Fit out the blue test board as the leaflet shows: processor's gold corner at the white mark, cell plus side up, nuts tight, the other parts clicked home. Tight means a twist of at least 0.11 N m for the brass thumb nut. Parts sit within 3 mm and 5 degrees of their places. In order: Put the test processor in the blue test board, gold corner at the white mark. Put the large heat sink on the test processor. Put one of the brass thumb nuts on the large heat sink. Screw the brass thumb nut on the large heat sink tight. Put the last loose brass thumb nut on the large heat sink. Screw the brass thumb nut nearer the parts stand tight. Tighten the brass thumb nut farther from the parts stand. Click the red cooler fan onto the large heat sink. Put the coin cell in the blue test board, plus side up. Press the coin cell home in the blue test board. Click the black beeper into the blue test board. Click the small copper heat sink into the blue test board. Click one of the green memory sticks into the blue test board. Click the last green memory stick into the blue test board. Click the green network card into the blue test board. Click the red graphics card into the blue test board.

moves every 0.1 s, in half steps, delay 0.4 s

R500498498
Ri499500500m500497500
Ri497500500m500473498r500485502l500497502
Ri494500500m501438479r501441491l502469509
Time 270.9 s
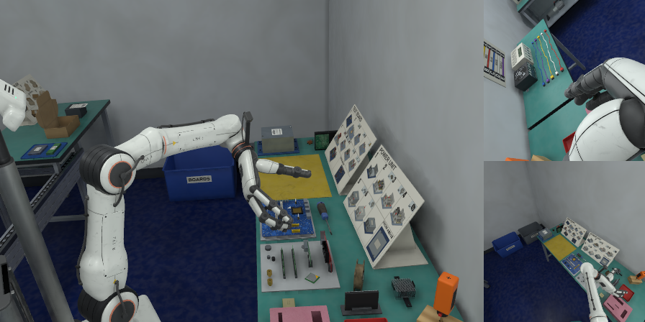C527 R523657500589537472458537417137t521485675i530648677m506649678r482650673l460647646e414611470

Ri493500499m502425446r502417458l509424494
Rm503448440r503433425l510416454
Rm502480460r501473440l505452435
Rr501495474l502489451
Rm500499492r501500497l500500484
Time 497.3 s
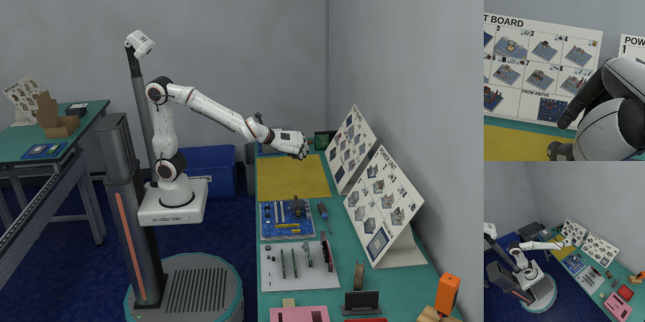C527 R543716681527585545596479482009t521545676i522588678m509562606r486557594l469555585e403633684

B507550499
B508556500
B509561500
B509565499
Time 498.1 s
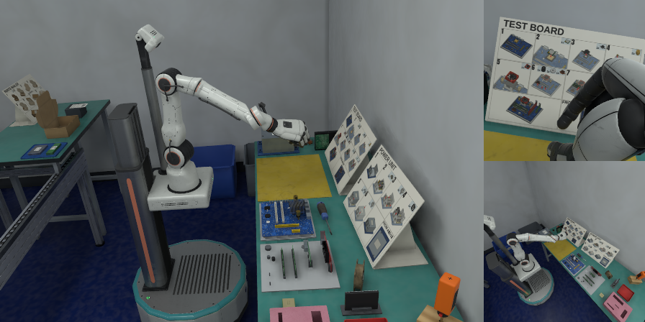C527 R549716715527585546596479482009t521545676i522588678m509562606r486557594l469555585e408633718

B509561499
B508556500
R499498496 B507550500
B506543499
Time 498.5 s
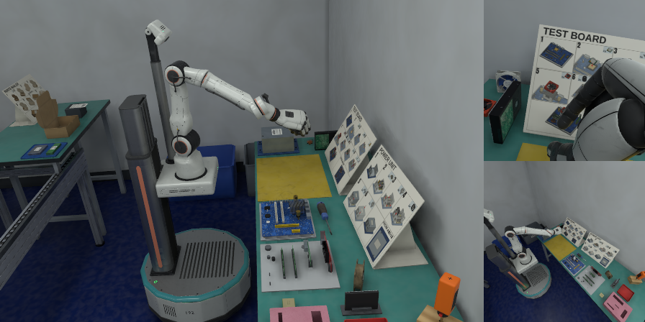C527 R553716745527585545596479481009t521545676i522588678m509562606r486557594l469555585e413633747

B505534499
B504526500
B502517500
hold
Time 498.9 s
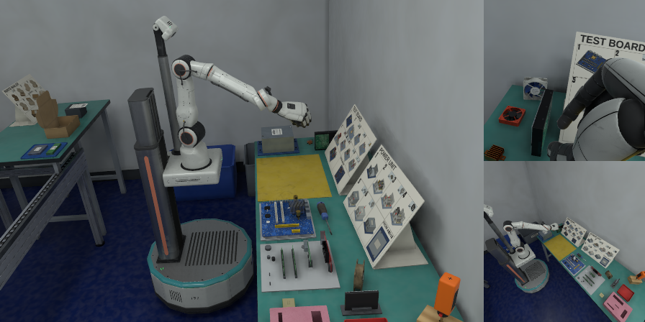C527 R558716770527585545596479481009t521545676i522588678m509562606r486557594l469555585e417633772

hold
hold
hold
hold
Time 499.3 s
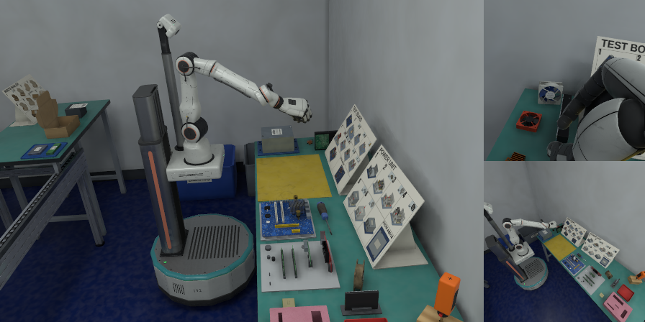C527 R560716781527585545596479481009t521545676i522588678m509562606r486557594l469555585e419633784

R500490500503504503500t501496500i500505500
R502480500508508507500t501490500i500511500
R505472503515512511500t500485500i499515500
R508472509522516516500t500483500i499517500
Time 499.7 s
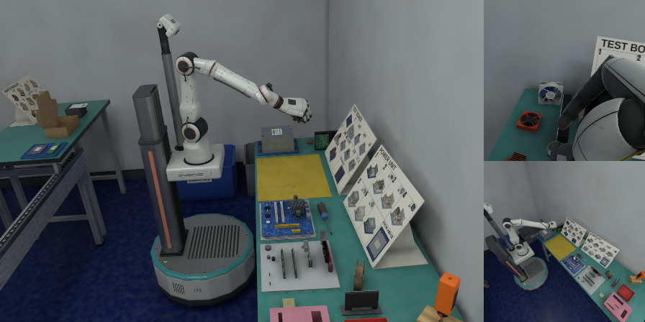C527 R560716781527585545596479481009t521545676i522588678m509562606r486557594l469555585e419633784

R513478512523522522500t500483500i500517500
R517488515524524524500
R520496518519526522500
R521502520515526521500
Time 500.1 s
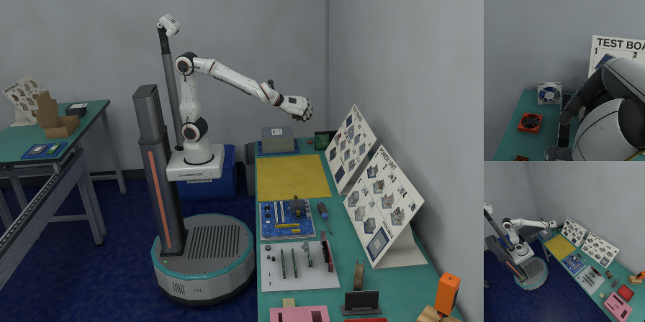C527 R560713781526583549596485475025t521535677i522598678m509562606r486557594l469555585e419633784

R517504523508526517500
R517506523501526512500
R515508521496524509500
R517510521496524509500
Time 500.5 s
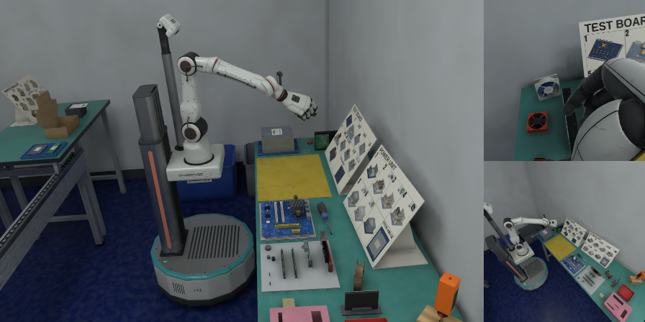C527 R564710785522578559590507457049t521518677i522615678m509562606r486557594l469555585e422633784

R517514521498526509500
R517516523498526509500
R520518524498528509500
R522524526498532511500
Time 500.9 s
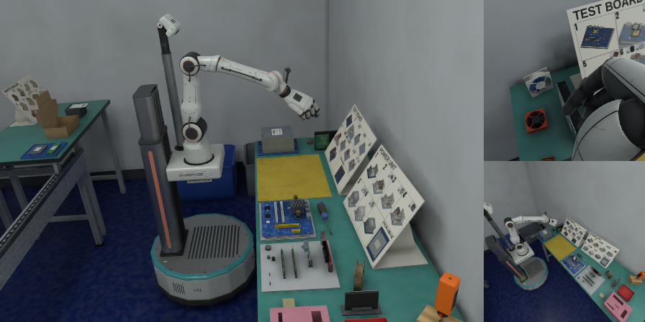C527 R568712790524579557579518441050t521518677i522615678m509562606r486557594l469555585e424633784

R527532529498536511500
R529538531498540509500
R530542532495542505500
R530542532490544500500
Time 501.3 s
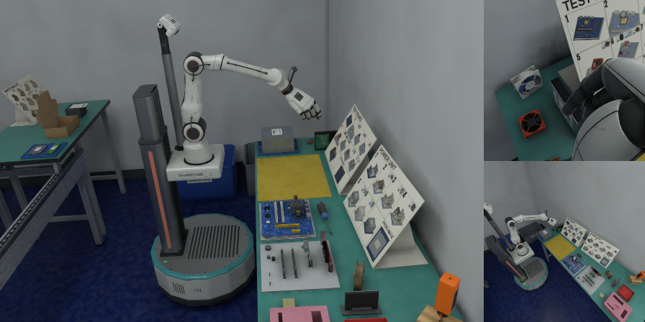C527 R572715794530581550564522426050t521518677i522615678m509562606r486557594l469555585e428634785

R530548532483546496500
R532556532477548489500
R533564530474548483500
R532566524475544479500
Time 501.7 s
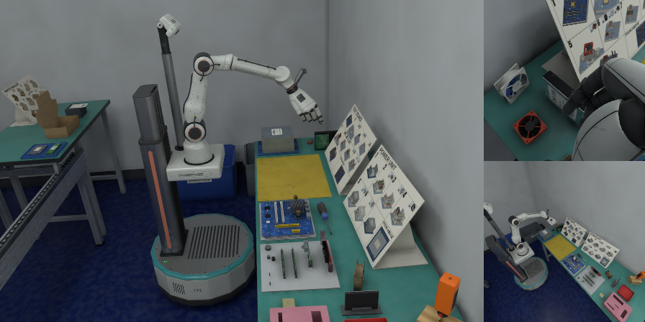C527 R579724800537584539538524411050t521518677i522615678m509562606r486557594l469555585e440636789

R530558514482530483500
R523544503492512491500
R511522496
hold
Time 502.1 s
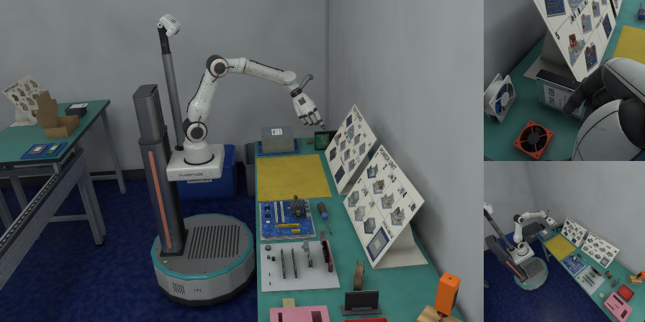C527 R587735805552585510505508400050t521518677i522615678m509562606r486557594l469555585e457644800

R497498497
hold
hold
R500498498500502500500
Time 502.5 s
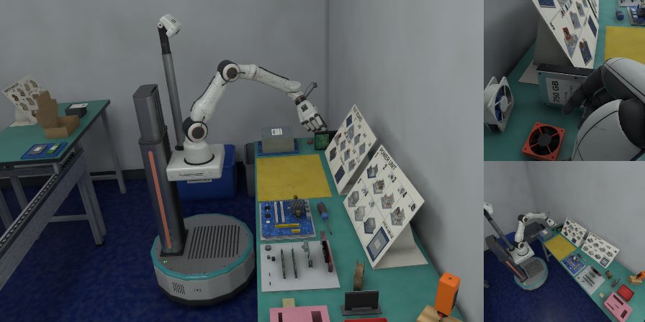C527 R593745806559581495492499400050t521518677i522615678m509562606r486557594l469555585e467653807

R501504496
R508516490
R515526486
R521534485
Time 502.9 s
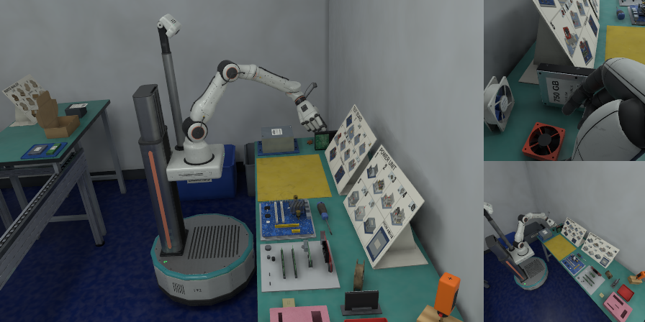C527 R593745806559581495492500400050t521518677i522615678m509562606r486557594l469555585e467653807

R520534489
R519528494
R516522497
R511518496502502500500
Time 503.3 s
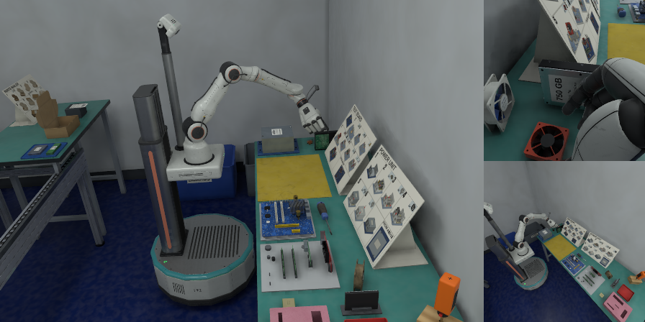C527 R596749804558581495491500400050t521518677i522615678m509562606r486557594l469555585e470655807

R507512496
hold
hold
hold
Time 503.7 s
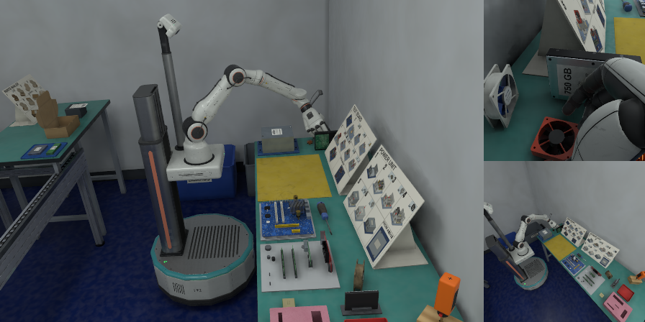C527 R600756803558581494491500400050t521518677i522615678m509562606r486557594l469555585e475660808

hold
hold
R499498496
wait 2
Rt499500500
hold
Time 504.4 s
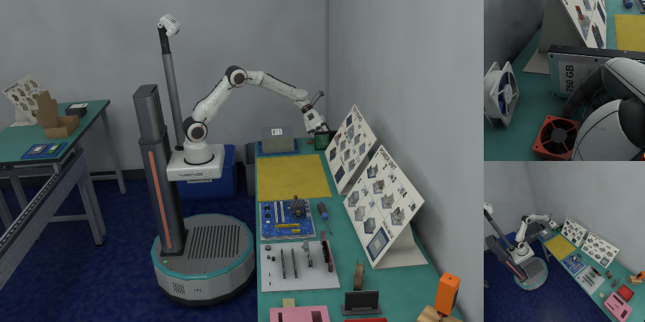C527 R601757803558581495490500400050t522518677i522615678m509562606r486557594l469555585e476661808

Rt500507500i500495500
Rt500506500
Ri500495500
Rt500504500i500495500
Ri500495500
Rt500504500i500494500
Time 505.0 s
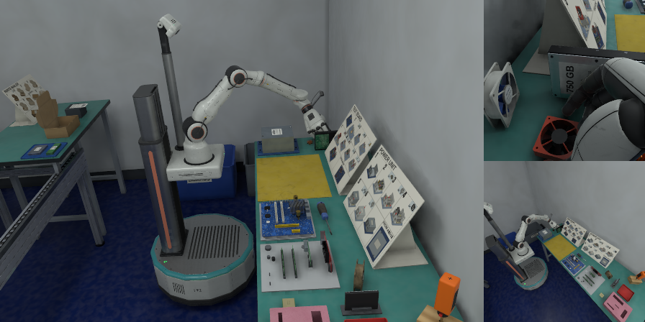C527 R601757803558581495490500400046t522520677i522613678m509562606r486557594l469555585e476661808

Rt499505500i499494500
Rt499505500i499494500
Rt500506499i501494499m500500499r500500499l501500499
Rt501518497i503482496m500500496r500500496l501501497
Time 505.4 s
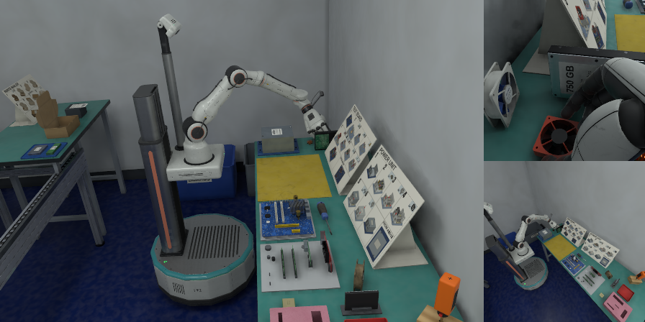C527 R601757803558581495491500400039t522524677i522606678m509562606r486557594l469555585e476661808

Rt502530493i504471492m500499495l501501496
Rt502535491i504468490m500500495r500500496l501501496
Rt502536491i504466490m500500495r500500496l501501496
Rm500500496r500500496
Rm500500496r500501496l500501497
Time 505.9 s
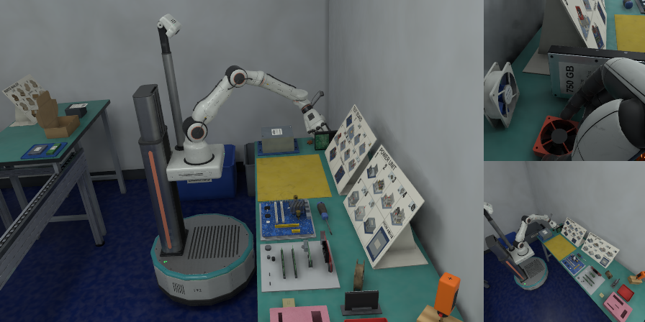C527 R601757803558581495491500400035t522526677i522602678m509562604r486557593l470555584e476661808

Rm500500496r500501496l500501497
Rm500500496r500501496l500501497
R496490499m500500496r500501496l500501497
R492474500
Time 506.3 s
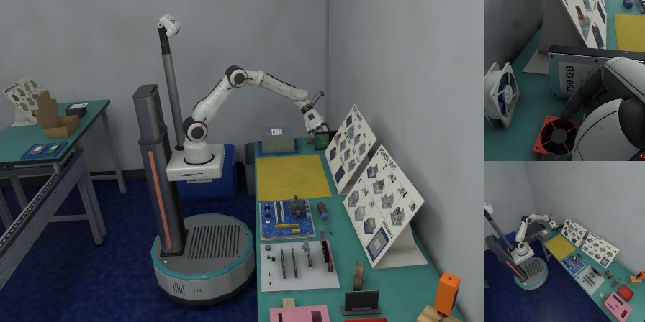C527 R601757803558581495490500400033t522527677i522601678m509562597r486557587l470557578e476661808

R488454503m500501497r499502498l500501498
R484440503
R478426501
R470414492500498500500t504535491m500501499r500502499
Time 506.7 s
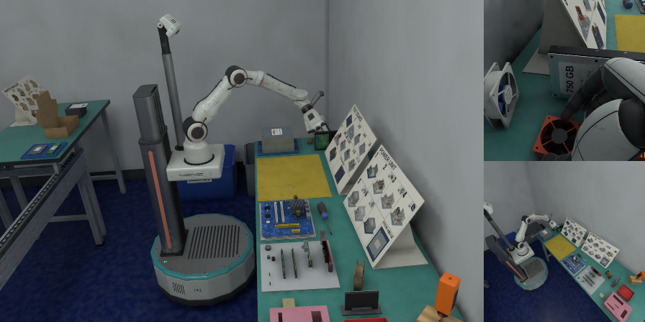C527 R601757803558581495490500400034t521527677i522601678m509562592r486558582l470558574e476661808

R457406481500496500500
R435408465500496500500
R418416452500496500500
R408428444498496500500
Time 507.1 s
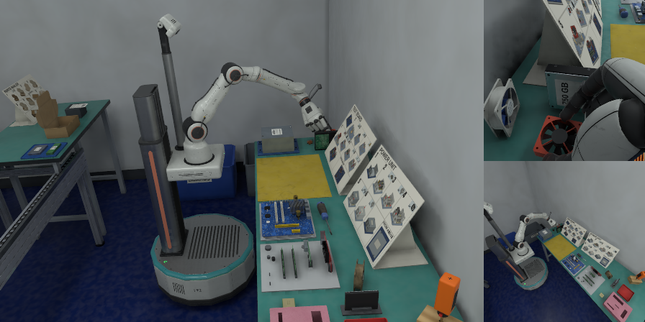C527 R598744804558581495491500400034t521527677i522601678m509563589r486560580l469559573e470655807

R403442439
R394456435500498502500
R396474435500496502500
R400492436
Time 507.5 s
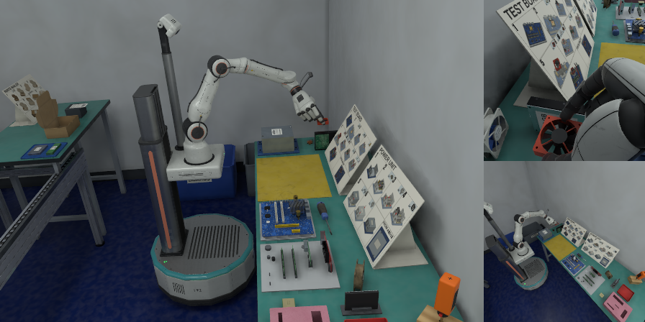C527 R584725797559581497494500400034t522527677i522601678m509564589r486562580l469559572e453642799

R417504446498498502500
R441512462
R464512477
R486508491
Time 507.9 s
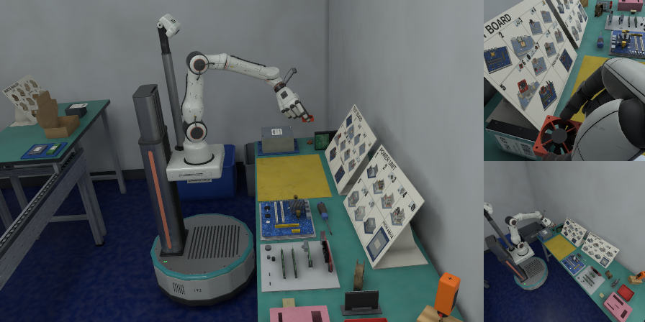C527 R562715784560580499498500400034t522527677i522602678m509564589r486562580l469559572e427634789

hold
R500500500
hold
B500498500
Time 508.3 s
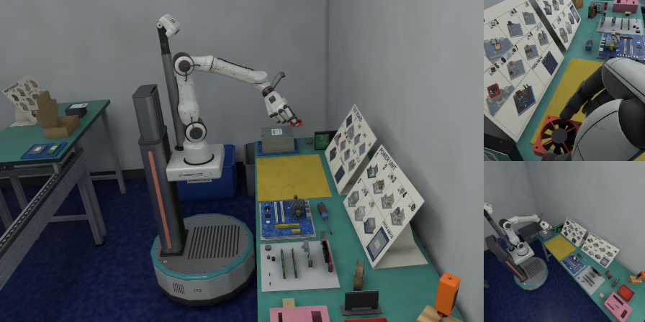C527 R549717775559581500500500400034t522527677i522602678m509564589r486562580l469559572e413633785

B499491500
B498481500
B498470500
B497460500
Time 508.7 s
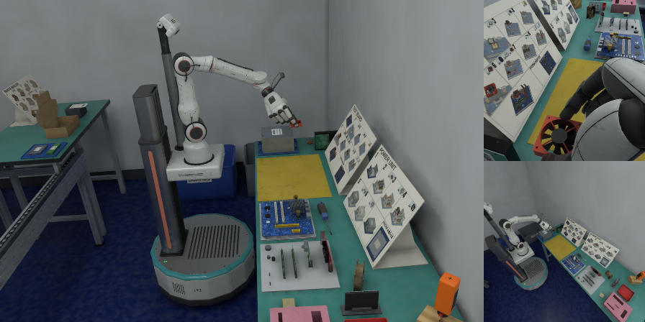C527 R548718775559581499499499400034t522527677i522602678m509564589r486562580l469559572e413633785

B496452500
B495445500
B495440501
B495436501
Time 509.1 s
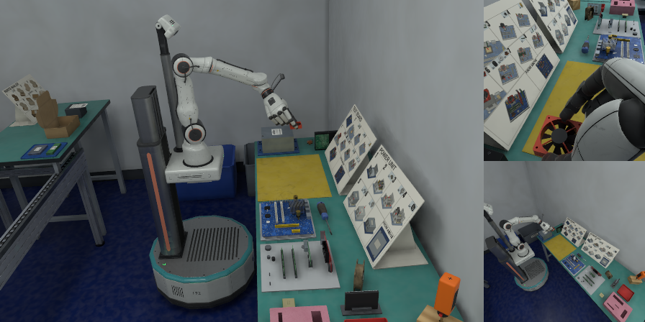C527 R547717768559581498499499400034t522527677i522602678m509564589r486562580l469559572e413633777

B495433500
B494433500
B494435500
B495439500
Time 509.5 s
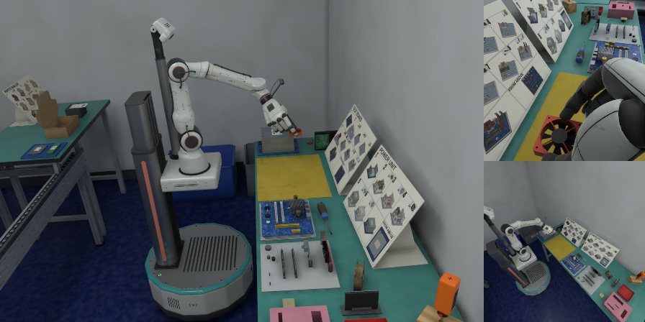C527 R545717745559581499499499400034t522527677i522602678m509564589r486562580l469559572e410633754

B496444500
B496451500
B497458501
B497469501
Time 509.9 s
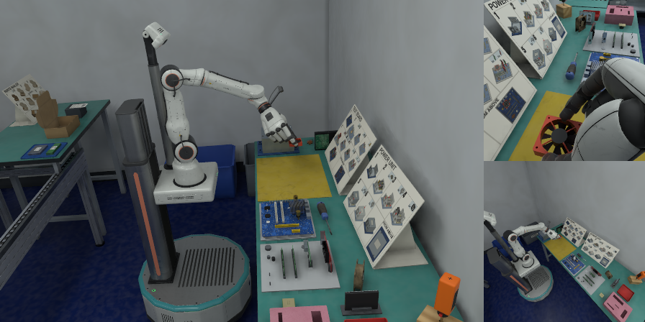C527 R542717715559581499499499400034t522527677i522602678m509564589r486562580l469559572e407633725

B498479500
B499489500
hold
hold
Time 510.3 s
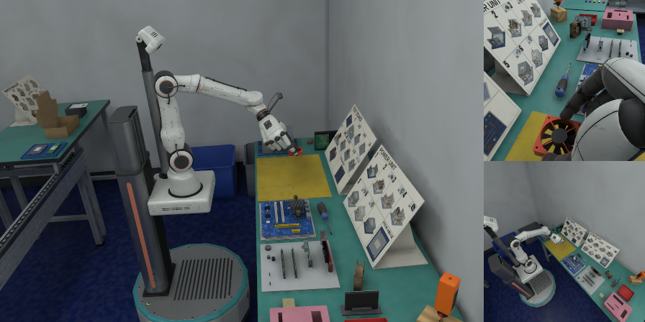C527 R539717693559581499499500400034t522527677i522602678m509564589r486562580l469559572e404633703

hold
hold
R499500496
R496504482498500498500
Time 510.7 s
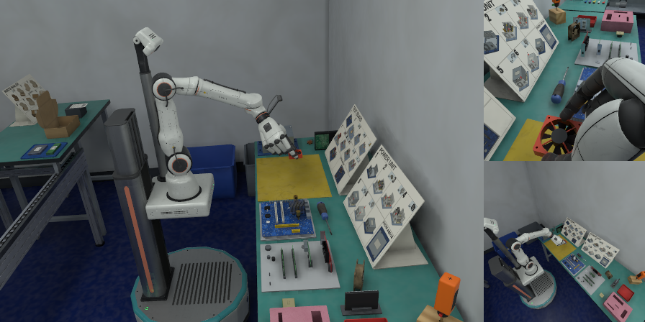C527 R539717688559581499500500400034t522527677i522602678m509564589r486562580l469559572e404633697

R494508464495502497500
R493508438491504496500
R490510414487506495500
R488510396487504495500
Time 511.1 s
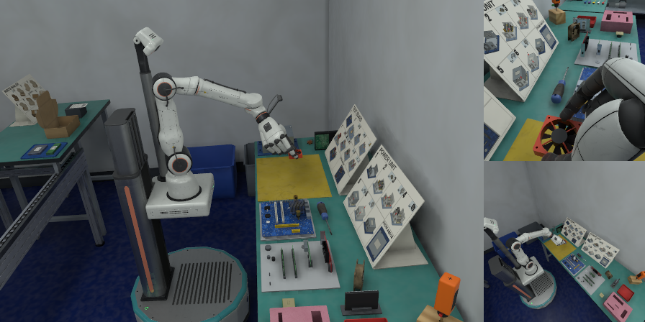C527 R539718688559581499499499400034t522527677i522602678m509564589r486562580l469559572e404633697

R486508388490504494500
R485508383
R485512385
R488520386502502500500
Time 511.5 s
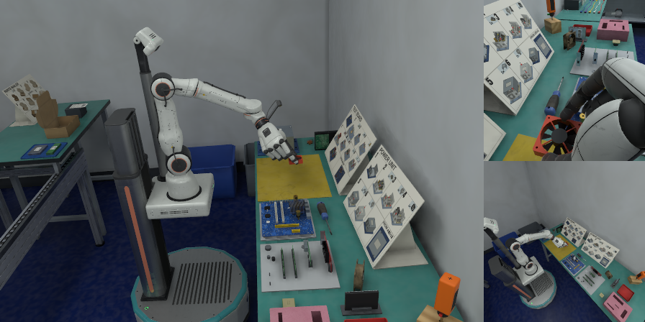C527 R538720675561579493497493400034t522527677i522602678m509564589r486562580l469559572e403633697

R487532392507500503500
R489550412511498506500
R493562438514498507500
R497552468509500504500
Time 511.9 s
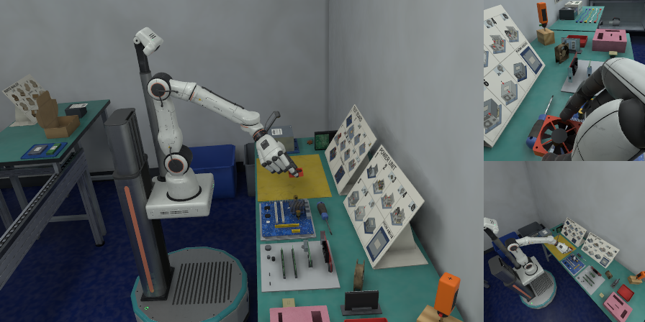C527 R535722650563577490496490401034t522527677i522601678m509564589r486562580l469559572e401633698

R497536488
R498518500500502500500
hold
hold
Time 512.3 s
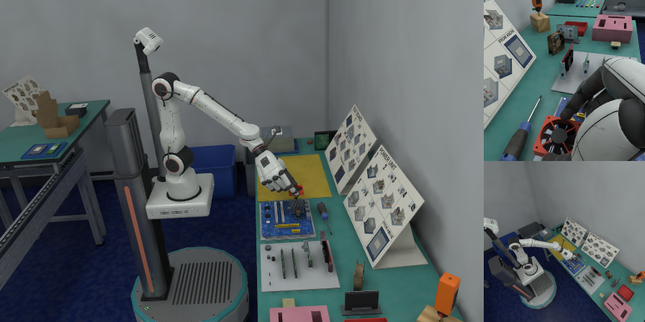C527 R533733632560580499499499400034t522527677i522601678m509564589r486562580l469559572e408633697

hold
hold
hold
hold
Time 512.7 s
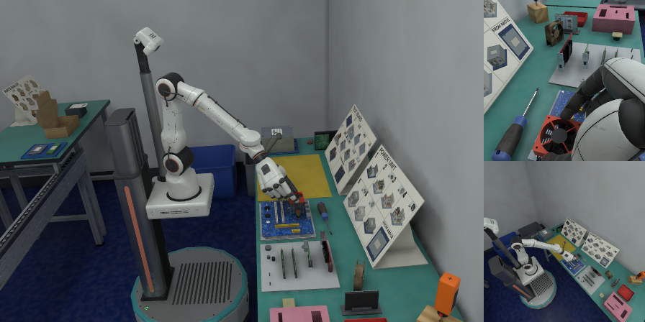C527 R533738630559581500499501400034t522527677i522601678m509564588r486562580l469559572e411633696

R500500502
hold
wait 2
R498500498
R500502498500500502500
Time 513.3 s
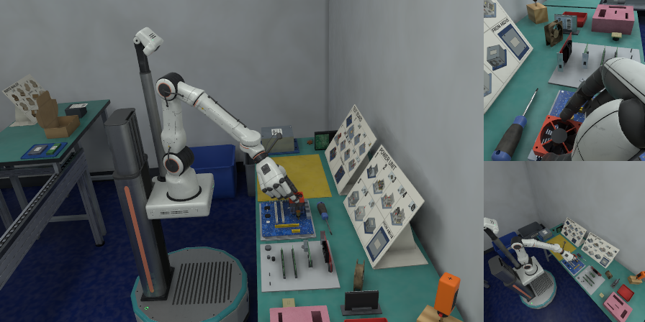C527 R533738630559581500499501400034t522527677i522601678m509564589r486562580l469559572e412633696

R501504496500502502500
R501506496498504502500
R502506498
R500506500
R498504500
R498504500
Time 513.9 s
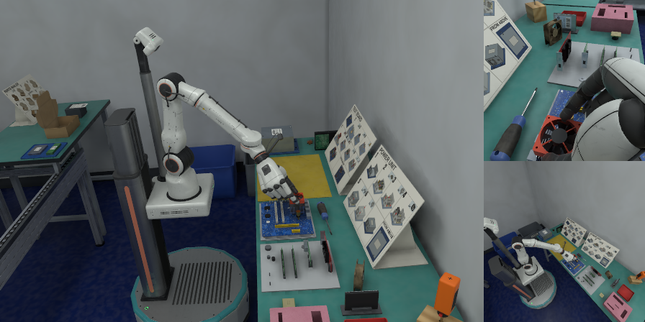C527 R534739630558581499498501400034t522527677i522601678m509564588r486562580l469559572e413633695

R500504500
R500506500
R498504500
R498504500t504536491i503467490
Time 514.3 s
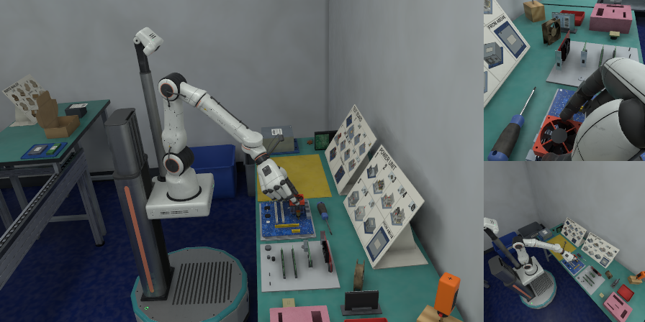C527 R534740629558582498497500400034t522527677i522601678m509564588r486562580l469559572e414633695

R498504500
R498506500
hold
R500498500
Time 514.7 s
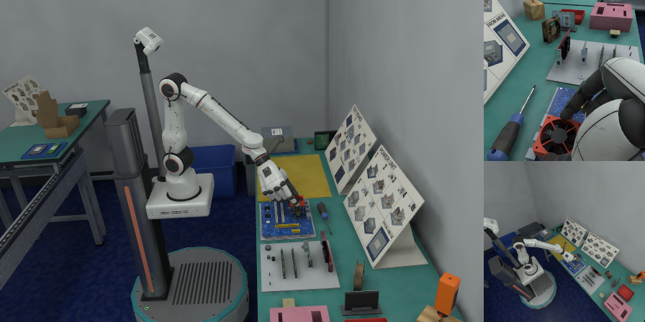C527 R534742629558582498497500400034t522527677i522601678m509564588r486562580l469559572e415633694

hold
hold
hold
hold
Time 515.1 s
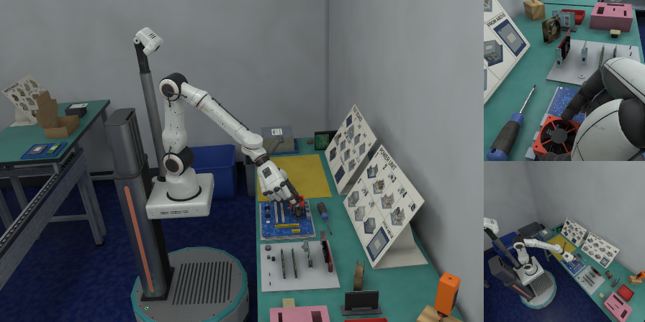C527 R534742630558581498497500400034t523527677i520601678m509564588r486562580l469559572e415633694

hold
Rt501524495i504478495
Rt500506499i501495499
Rt500499500i500501500
Rt500499500
Rt501499500i500501500
Rt501498500i500502500
Rt500495500i500507500m500499504r500499502l500499502
Rt499492500i501511500m500498509r500497508l500499505
Rt499495500i501508500m500498512r500498505l500498504
Rt499498500m500499510r500496506l501498507
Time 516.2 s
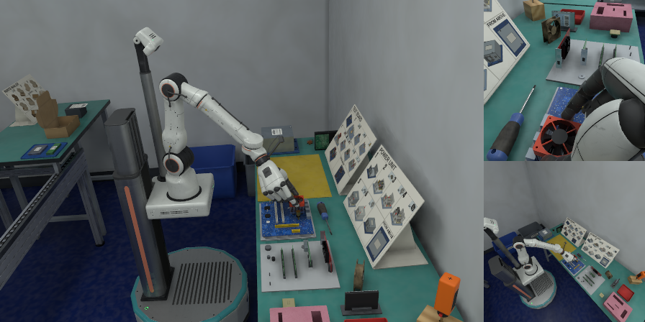C527 R534742629558582498497500400039t523524677i520604678m509564588r486562580l469559572e415633694

Rm499500507r500497505l501499504
Rt499501500l500501504
R496496501m500501502r500500503l500500502
R488486501r500501502l500500502
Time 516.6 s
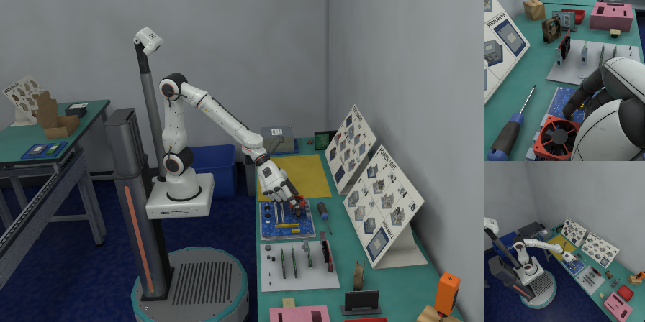C527 R534742629558582498497500400049t522517677i521614678m509561600r486559586l469557577e415633694

R482474500r500501502
R473464500r500501502l501499501
R471460500l501499501
R476466501
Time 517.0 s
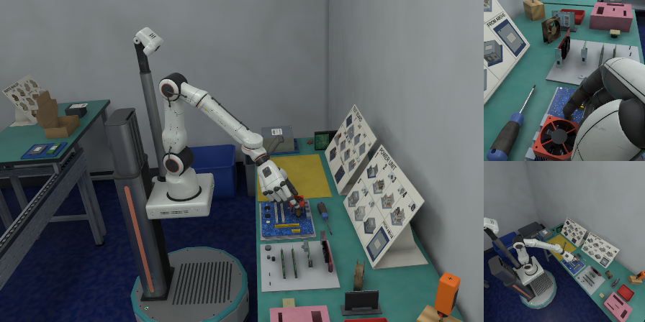C527 R533741630558582498497500400049t521518677i521614678m509562605r486556591l469557582e415633694

R484478501l500499501
R492490500
hold
hold
